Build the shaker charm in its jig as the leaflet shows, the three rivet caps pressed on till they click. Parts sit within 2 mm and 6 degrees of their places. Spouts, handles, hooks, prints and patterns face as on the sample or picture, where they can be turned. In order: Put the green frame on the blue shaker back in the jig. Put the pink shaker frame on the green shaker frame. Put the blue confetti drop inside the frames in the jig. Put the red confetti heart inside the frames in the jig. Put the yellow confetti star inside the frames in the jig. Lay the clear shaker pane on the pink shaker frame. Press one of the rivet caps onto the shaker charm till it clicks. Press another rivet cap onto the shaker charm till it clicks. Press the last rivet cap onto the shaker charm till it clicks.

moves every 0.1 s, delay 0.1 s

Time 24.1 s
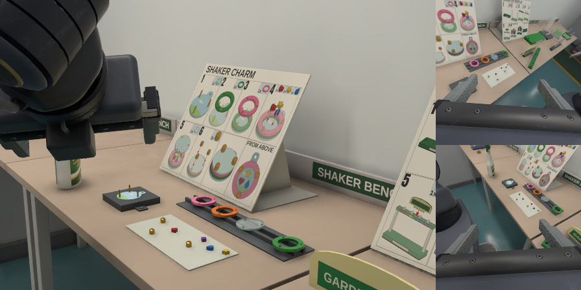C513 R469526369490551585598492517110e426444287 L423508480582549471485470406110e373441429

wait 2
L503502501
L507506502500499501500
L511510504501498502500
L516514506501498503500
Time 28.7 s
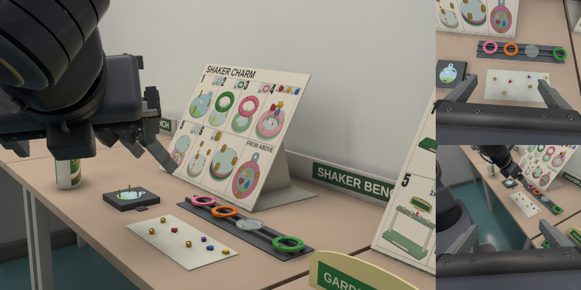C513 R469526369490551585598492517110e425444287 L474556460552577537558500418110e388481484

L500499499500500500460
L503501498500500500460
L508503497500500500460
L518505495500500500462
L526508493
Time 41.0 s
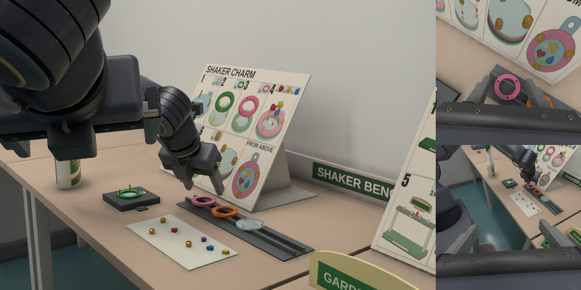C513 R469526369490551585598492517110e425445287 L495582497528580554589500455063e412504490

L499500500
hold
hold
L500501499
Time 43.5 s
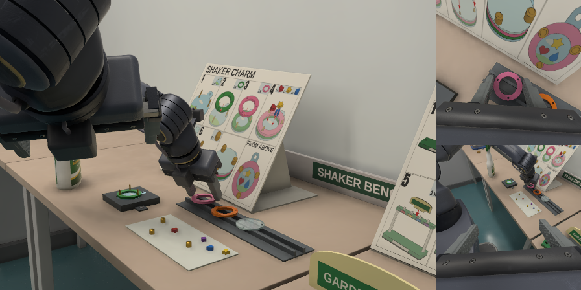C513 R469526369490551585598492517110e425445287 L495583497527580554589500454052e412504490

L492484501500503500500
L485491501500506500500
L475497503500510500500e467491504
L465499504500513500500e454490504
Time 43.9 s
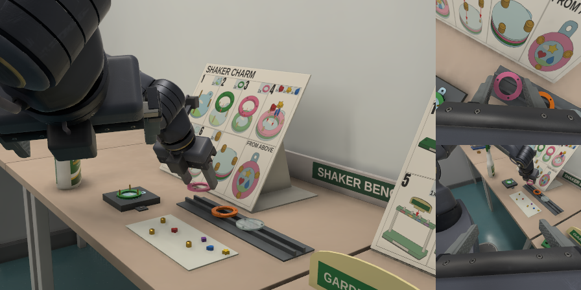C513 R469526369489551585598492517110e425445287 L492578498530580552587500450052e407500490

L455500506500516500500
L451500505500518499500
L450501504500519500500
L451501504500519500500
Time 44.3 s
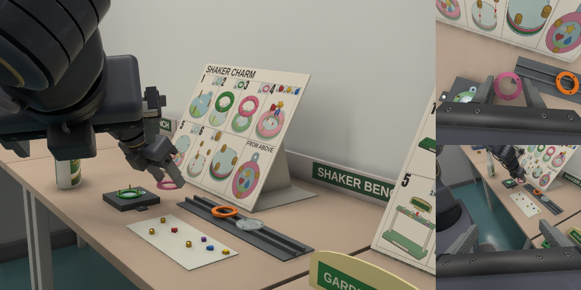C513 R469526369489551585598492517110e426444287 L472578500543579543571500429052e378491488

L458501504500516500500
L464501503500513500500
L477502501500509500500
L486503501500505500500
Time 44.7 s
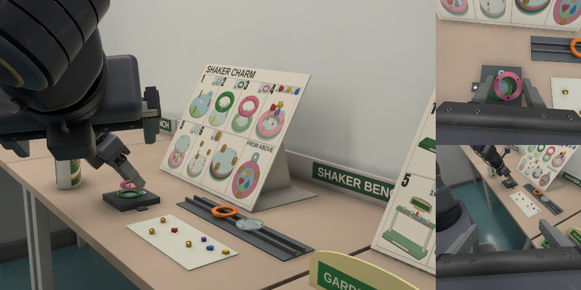C513 R469526369490551585598492517110e426444287 L455579502551580533554500416052e364482481

L493503501500502500500
L498502500500501500500
hold
hold
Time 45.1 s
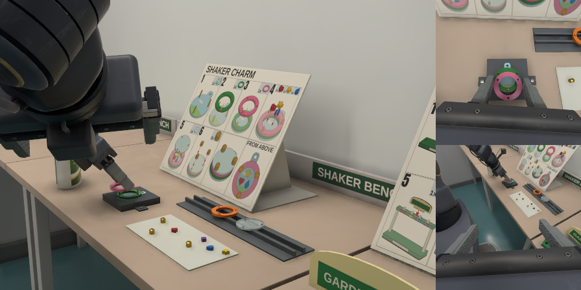C513 R469526369490551585598492517110e426444287 L452581502552580531550500414052e363482481

hold
L501499501
L503500503
L506500504
L507500504
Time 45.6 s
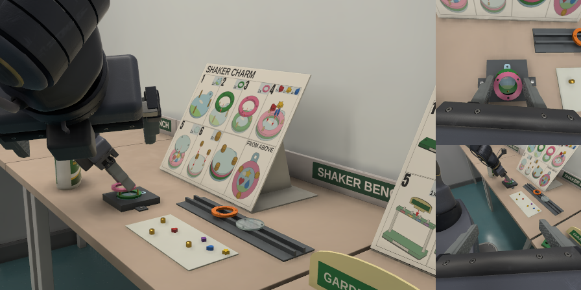C513 R469526369490551585598492517110e426444287 L453581503552580531550500414052e364482481

L505500503
L502500502
L500501500
L500502499
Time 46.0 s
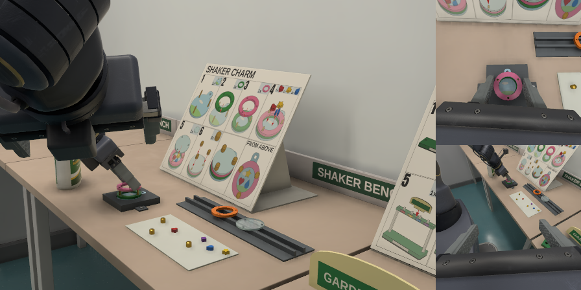C513 R469526369490551585598492517110e426444287 L455581505552580531550500414052e366483482

L500502499
L500502500
hold
hold
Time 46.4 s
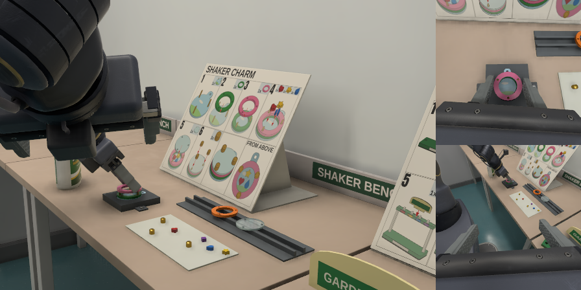C513 R469526369490551585598492517110e426444287 L455582505552580531551500414052e366484483

hold
L500501499e497504501
L500503499e496508503
L500504499
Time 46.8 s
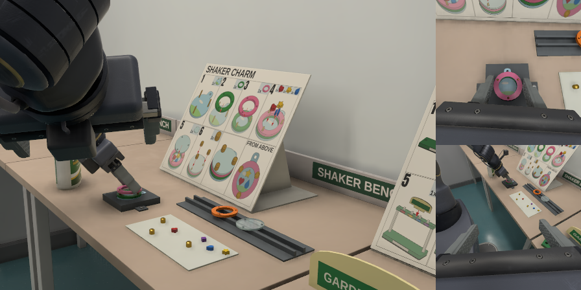C513 R469526369490551585598492517110e426444287 L455583505552580531550500414052e365486483

L499504500500500500510
L499503500500500500508
hold
hold
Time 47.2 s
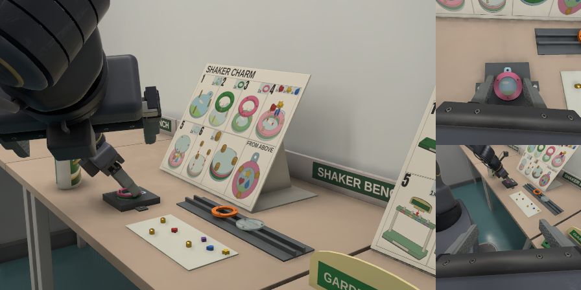C513 R469526369490551585598492517110e426444287 L455584505552580531550500414059e365488484

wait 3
L500499499
hold
hold
L500495499
L500491499
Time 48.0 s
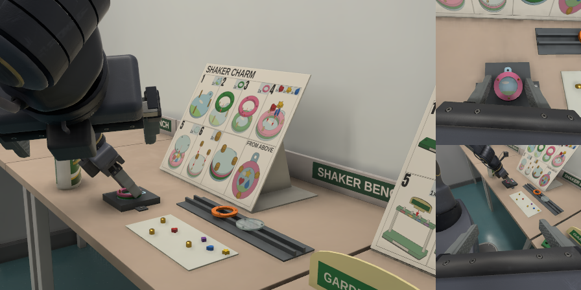C513 R469526369490551585598492517110e426444287 L455584505552580531550500414060e365487484

L500486498
L501484497
L505488492
L510493486
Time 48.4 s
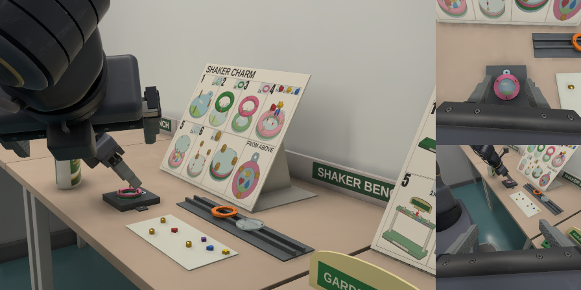C513 R469526369490551585598492517110e426444287 L456579503552580531550500414060e367481481

L516498479
L521500471500500500460
L526500465500501500460
L529501460500501501460e527520515
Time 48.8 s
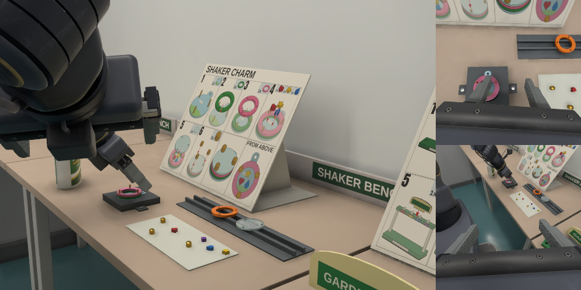C513 R469526369490551585598492517110e426444287 L465578492552580530550500413060e372486485

L532501457e534521516
L532501457499501500465e539521513
L531501458e543519510
L530501458500501500500e547518506
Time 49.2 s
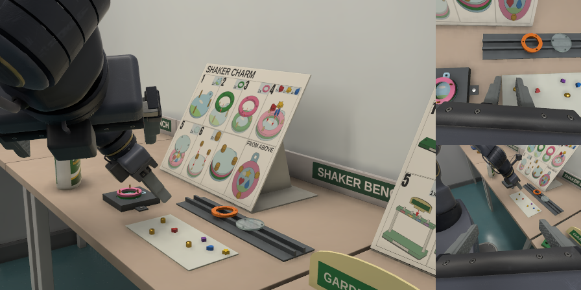C513 R469526369490551585598492517110e426444287 L478579474552580529549500413020e388495491

L531500457500501501500e552518502
L530501459
L530501459
L528501462500501500500
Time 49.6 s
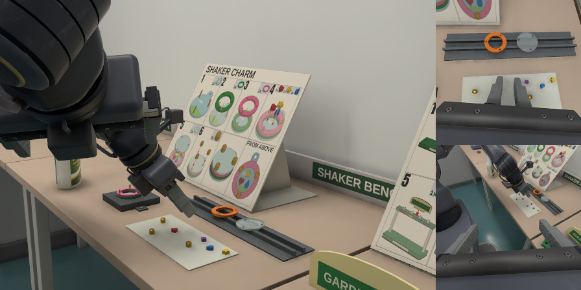C513 R469526369490551585598492516110e426444287 L492580456552581529548500412020e410502490

L523502467
L518504474
L512506483
L507507490e512511497
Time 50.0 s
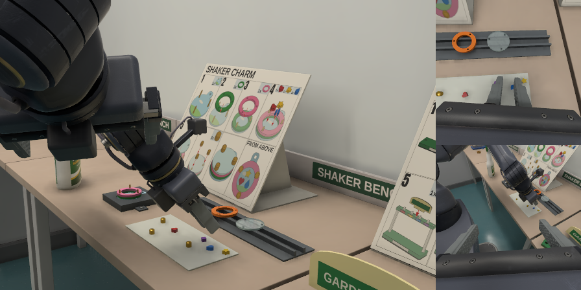C513 R469526369490551585598492517110e425444287 L500582445552581528548500412020e425505486

L502506495e505510500
L500504499
hold
hold
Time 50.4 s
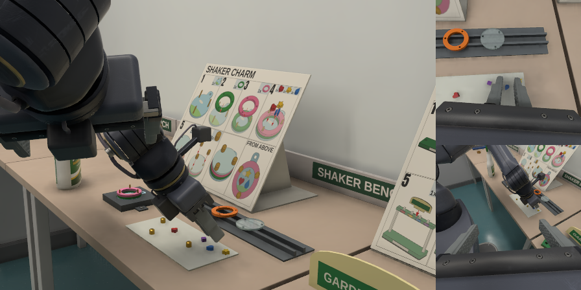C513 R469526369490551585598492517110e425444287 L501584444552581528548500412020e426508485

hold
L499501499500499500500
L499503500500498500500
L499506500500497500500
L499508500500497500500
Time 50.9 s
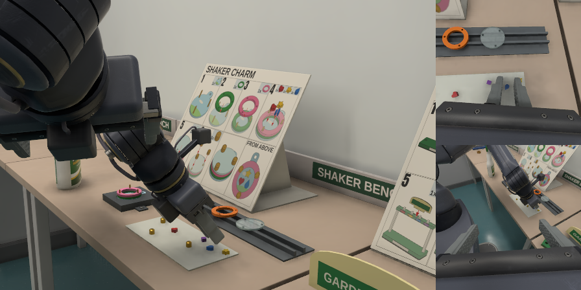C513 R469526369490551585598492517110e425444287 L501585444551581529549500413020e427510485

L499508500500498500500
L499507500
L499504500
L499502499
